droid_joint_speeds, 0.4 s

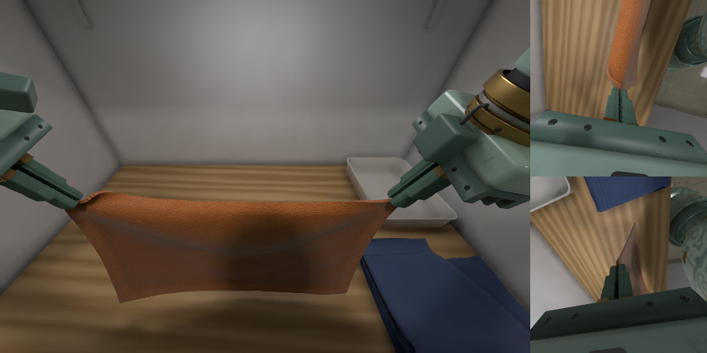R joints 132 58 -83 133 -100 109 -44, 364 -186 1121, 21 17 -96, -98 6 -21, 3. L joints 130 74 -82 132 155 -120 12, 365 276 1117, 21 -14 -97, -98 2 -22, 3. Torso joints 266. Base. Head 0 40. Camera 181 0 1310, 76 0 -65, 0 -100 0

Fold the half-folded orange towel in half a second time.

[-0.03, 0.07, 0.02, 0.15, 0.01, -0.03, 0.04, 0.95, -0.02, 0.09, 0.01, 0.13, -0.01, 0.04, 0.01, 1.00, 0.000, 0.000, 0.000, 0.000, 0.00, 0.00]
